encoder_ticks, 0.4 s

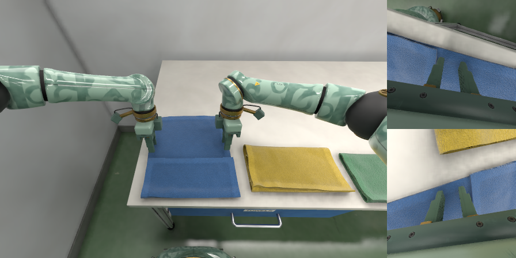R joints 85 25 -95 83 -122 104 114, 477 -117 832, -25 -1 -97, -97 -4 25, 28. L joints 98 28 -113 88 128 -87 -7, 467 145 832, -25 -1 -97, 97 3 -25, 28. Torso joints 292. Base. Head 0 52. Camera 160 0 1320, 62 0 -79, 0 -100 0
3019,2328,972,2995,660,3230,3342,28,3160,2363,757,3054,3503,1063,1972,28,292,0,0,2048,2048,2640

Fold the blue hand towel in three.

3022,2323,973,2987,652,3223,3343,28,3162,2362,761,3050,3481,1072,1971,28,292,0,0,2048,2046,2640
